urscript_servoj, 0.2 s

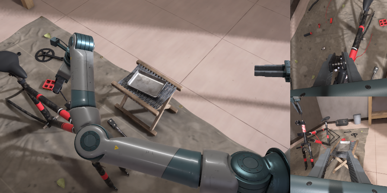R joints 25 23 -13 101 -94 66 -28, 649 -87 586, 33 91 -26, 85 -41 -33, 45. L joints 72 72 -55 75 49 -101 62, 560 800 701, 5 50 -86, 94 -31 -13, 28. Torso joints 343. Camera -166 537 1596, 58 -7 -81, -11 -99 1
servoj([0.4380, 0.4054, -0.2269, 1.7607, -1.6421, 1.1573, -0.4931]) # right
rq_move(166) # right
servoj([1.2630, 1.2627, -0.9520, 1.3158, 0.8554, -1.7687, 1.0798]) # left
rq_move(199) # left
set_torso([0.343])

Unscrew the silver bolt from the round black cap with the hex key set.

servoj([0.4381, 0.4054, -0.2273, 1.7610, -1.6433, 1.1571, -0.4925]) # right
servoj([1.1721, 1.4191, -0.8960, 1.4071, 1.0867, -1.5098, 0.8269]) # left
rq_move(255) # left
